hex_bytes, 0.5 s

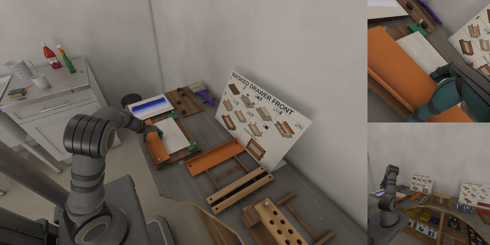R -194 656 548, -8 100 -3, 89 9 44, 66, tips 12 -6 105, 17 74 105, 3 72 105. Base. Camera 703, -4 71 71, 100 5 0

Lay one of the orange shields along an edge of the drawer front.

8077F781277480F8025DB8118017FD8008008007FF80F803800800800
